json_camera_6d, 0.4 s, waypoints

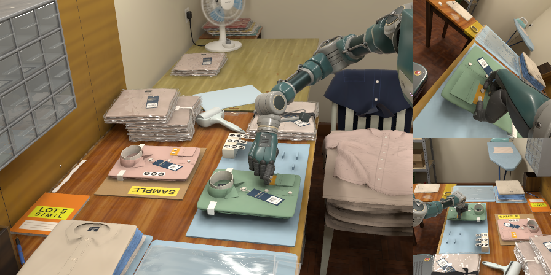R 179 124 1469, 5 90 43, -29 42 -86, 19, tips 17 22 107, 17 69 108, 7 44 68, -10 42 60, -21 40 55. Base. Camera 796, -7 -90 -43
{"arm": {"position": [0.179, 0.124, 1.469], "rotation": [0.955, 0.080, -0.285, -0.292, 0.424, -0.857], "gripper": 0.019, "thumb": [0.017, 0.022, 0.107], "index": [0.017, 0.069, 0.108], "middle": [0.007, 0.044, 0.068], "ring": [-0.010, 0.042, 0.060], "little": [-0.021, 0.040, 0.055]}, "base": [0.000, 0.000, 0.000]}

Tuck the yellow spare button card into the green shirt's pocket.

{"arm": {"position": [0.179, 0.121, 1.467], "rotation": [0.955, 0.081, -0.285, -0.292, 0.424, -0.857], "gripper": 0.024, "thumb": [0.016, 0.020, 0.107], "index": [0.016, 0.073, 0.108], "middle": [0.007, 0.044, 0.068], "ring": [-0.010, 0.042, 0.060], "little": [-0.021, 0.040, 0.055]}, "base": [0.000, 0.000, 0.000]}
